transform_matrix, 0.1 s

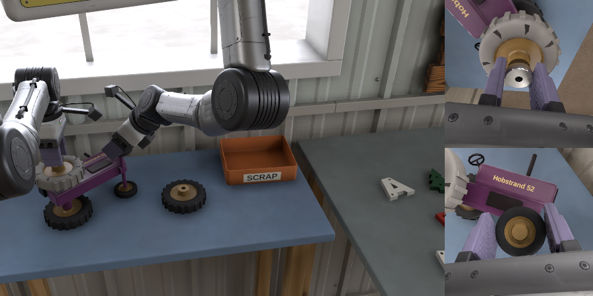R 202 -31 145, 48 50 -72, 72 -69 0, 59. L 172 115 177, 0 0 -100, -92 38 0, 32. Base. Camera -746 175 749, 74 -39 -55, -46 -89 0
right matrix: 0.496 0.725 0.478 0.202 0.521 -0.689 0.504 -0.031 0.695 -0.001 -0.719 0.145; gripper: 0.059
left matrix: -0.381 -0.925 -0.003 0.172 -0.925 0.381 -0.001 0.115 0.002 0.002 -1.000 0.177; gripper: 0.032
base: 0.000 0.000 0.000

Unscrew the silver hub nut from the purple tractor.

right matrix: 0.497 0.724 0.478 0.202 0.521 -0.689 0.504 -0.030 0.694 -0.001 -0.720 0.146; gripper: 0.049
left matrix: -0.192 -0.981 -0.003 0.172 -0.981 0.192 -0.003 0.116 0.003 0.002 -1.000 0.179; gripper: 0.001
